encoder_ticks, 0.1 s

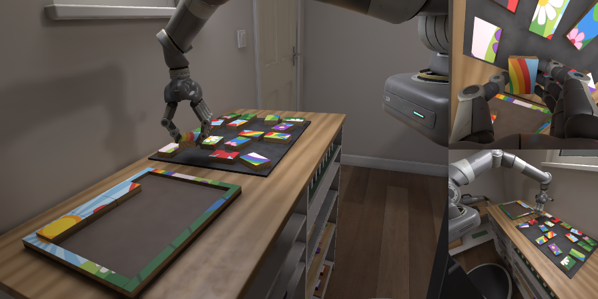R joints -9 67 -59 79 35 81 103, 645 -269 89, -3 0 -100, -100 4 3, 48, tips 0 -38 175, 30 33 178, 0 34 178, -30 34 178. Torso joints 844. Base. Camera 448 625 385, 10 -93 -36, -99 -7 -8
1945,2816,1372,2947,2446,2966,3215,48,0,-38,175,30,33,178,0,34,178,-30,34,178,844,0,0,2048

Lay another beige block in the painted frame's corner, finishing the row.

1936,2799,1404,2941,2415,2942,3067,34,0,-13,168,30,20,174,0,21,174,-30,22,175,845,0,0,2048
